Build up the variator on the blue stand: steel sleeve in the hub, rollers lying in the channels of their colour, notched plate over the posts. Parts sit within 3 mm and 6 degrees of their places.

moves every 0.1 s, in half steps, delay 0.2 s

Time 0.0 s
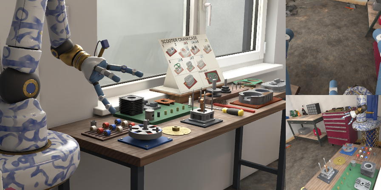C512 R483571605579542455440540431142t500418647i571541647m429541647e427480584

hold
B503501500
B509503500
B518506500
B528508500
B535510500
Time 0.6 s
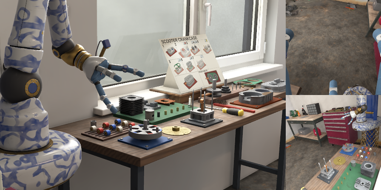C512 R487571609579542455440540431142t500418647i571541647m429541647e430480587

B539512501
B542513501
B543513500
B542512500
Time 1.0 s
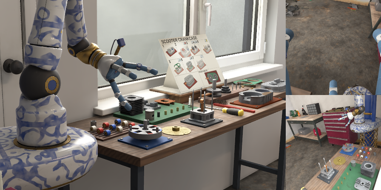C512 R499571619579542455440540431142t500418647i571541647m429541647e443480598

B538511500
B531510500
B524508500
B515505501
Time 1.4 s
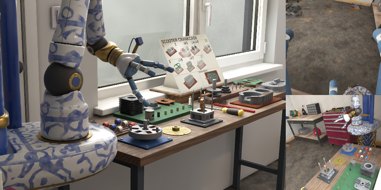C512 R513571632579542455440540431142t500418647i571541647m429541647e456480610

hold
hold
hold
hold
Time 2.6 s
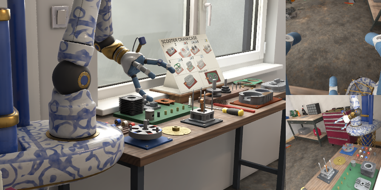C512 R509573641569547446428548450114t500434647i556532647m444532647e463483620

R473510540520532498500t500506500i490494500m510494500
R473512540520532498500t500507500i490494500m510494500
R474512538518532500500t500508500i490494500m510494500
R473512540518534500500t500509500i490494500m510494500
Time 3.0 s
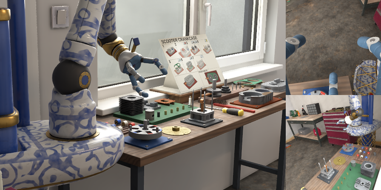C512 R502576650556555438420555476090t500442647i543525647m457525647e466487627

R473510540520532498500t500509500i490494500m510494500
R473510540520532498500t500509500i489494500m511494500
R473510537520532498500t500510500i489494500m511494500
R473512537520532498500t500512500i494497500m506497500
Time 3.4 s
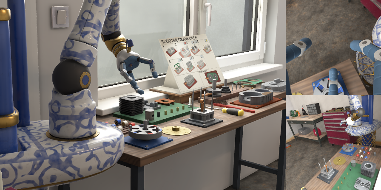C512 R497578657543562434418558501068t500452647i533519647m467519647e469491633

R473512537518532500500t500512500i495497500m505497500
R474512538518532500500t500512500i497498500m503498500
R474512538520532498500t500503499i494496498m506496498
R473512537520532498500t500511496i483490493m517490493
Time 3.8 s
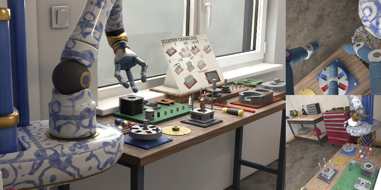C512 R491581666528571435423557528046t500466647i526515647m474515647e470494637

R473512537520532498500t500504500i500499500m500499500
R473512537520532498500t500508499i494496498m506496498
R473512537520534498500t500499502i508505503m492505503
R474512535521532499500m494504502
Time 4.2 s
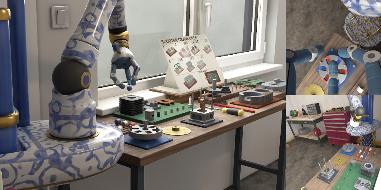C512 R484584674515579441434552554030t500474645i518510645m482510645e471496640

R474512535521532499500
R474512535518532500500i503502501
R473514537518532500500
R471514536521532499500
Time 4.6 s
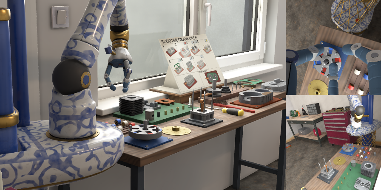C512 R478587682503587451451544575039t500473647i523514646m476514646e471497641

R471514536521534499500
R474514535520532498500
R474516535520532498500
R472516534520532498500
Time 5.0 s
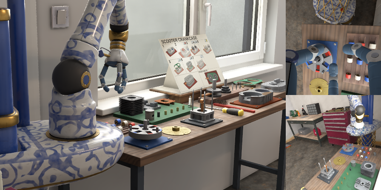C512 R471591692493594467475531592040t500472647i524514646m476514647e470496640

R472516534520532498500
R472516534520532498500
R472516534521532499500
R472518534521532499500
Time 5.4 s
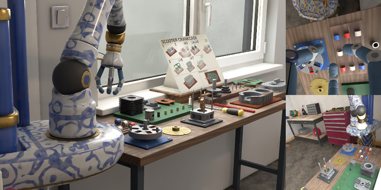C512 R465595700488598483498517598040t500472647i524514646m476514647e468495640

R472520534520532498500
R472520534520534498500
R474520533520532498500
R474522533520532498500
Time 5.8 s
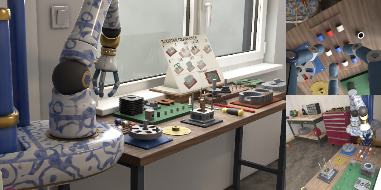C512 R460599707488599498520504598040t500472647i524514646m476514647e465494639

R474524533521532499500
R476526532521532499500
R478526531520532498500
R479530529521532496500
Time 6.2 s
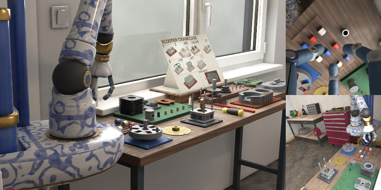C512 R454604715490598515543490590040t500472647i524514646m476514647e461494641

R479534526521532496500
R485532519517528498500
R491528514513522497500
R495520506510514498500
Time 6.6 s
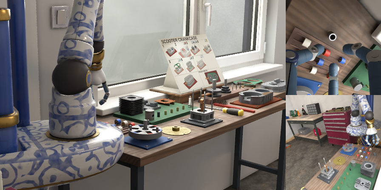C512 R450611721498595530562478576040t500472647i524514646m476514647e453495644

R497512503506508499500
R500506500503504500500
hold
hold
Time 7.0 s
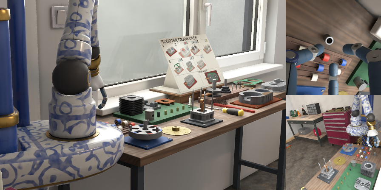C512 R450614723501594535567474569040t500472647i524514646m476514647e450496645

hold
R501516508487500500500
R499534517473500501500
R496548520468500502500
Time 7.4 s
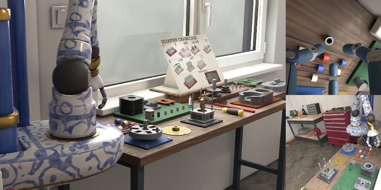C512 R450617723501596529567478571040t500472647i524514646m476514647e450497647

R496550517469500500500
R497548513469500500500
R499544507472500500500
R502534501482500500500
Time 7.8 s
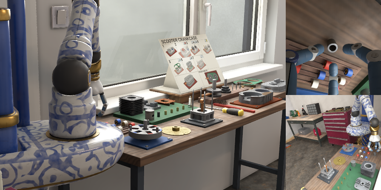C512 R449626726500600508567494574040t500472647i524514646m476514647e450511660

R500522500
R500510500
hold
hold
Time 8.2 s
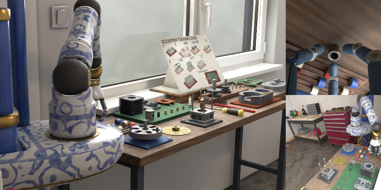C512 R449632726500600499567500574040t500472647i524514646m476514647e451517664

hold
R500502500t500505500i496498500m504498500
hold
Rt500505500i496497500m504498500
R502500501t500505500i496497500m504497500
Rt500505500i496497500m504497500
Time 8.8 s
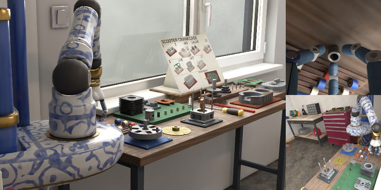C512 R449632726500600500567500574031t500477647i520512647m479512647e451517664

Rt500505500i496498500m504497500
Rt500505500i496498500m505498500
R500498500t500505500i496498500m505498500
R500492500t500502499i498499499m503499499
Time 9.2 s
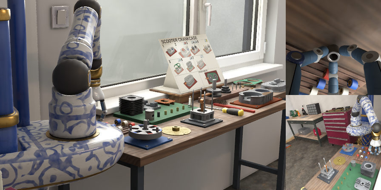C512 R449632726500600500567500574022t500482647i517510647m483510647e451517664

R503482497t500504497i493496496m506495496
R510464490t500507496i489494494m510493494
R522452482t500509496i488494494m511493494
R542444467
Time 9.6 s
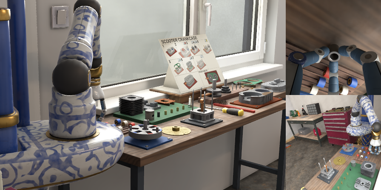C512 R450629726500600500567500574020t500483646i516509647m484509647e451514662

R562442452503500500500
R574448441513500497500
R576458438521500494500i490493494
R577464437525500492500
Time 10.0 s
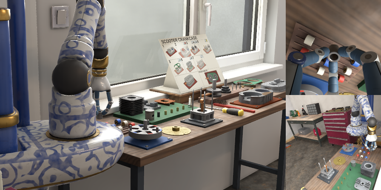C512 R460618718500600503567498574019t500484646i515509646m484509646e457502651

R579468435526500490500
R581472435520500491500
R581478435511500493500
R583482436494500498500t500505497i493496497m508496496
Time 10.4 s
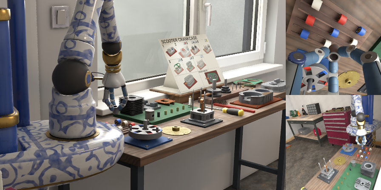C512 R479609703507597523566478572019t500484646i515509646m484509646e461490634

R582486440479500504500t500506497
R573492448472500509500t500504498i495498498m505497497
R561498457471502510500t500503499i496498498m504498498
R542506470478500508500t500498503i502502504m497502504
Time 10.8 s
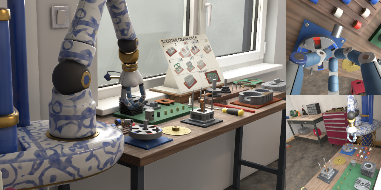C512 R494607691506599515566485573005t500489644i509505643m491505643e468488628

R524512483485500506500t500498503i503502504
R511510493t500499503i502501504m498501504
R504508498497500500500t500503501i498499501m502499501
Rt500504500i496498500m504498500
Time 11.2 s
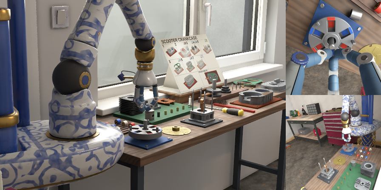C512 R502608684500600501567499574008t500488646i510506646m489506646e473491631

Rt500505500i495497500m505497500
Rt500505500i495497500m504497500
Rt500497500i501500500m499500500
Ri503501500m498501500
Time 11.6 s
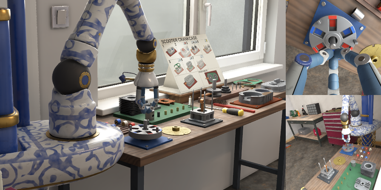C512 R502609684500600501567499574000t500493647i507504648m493504647e473491631

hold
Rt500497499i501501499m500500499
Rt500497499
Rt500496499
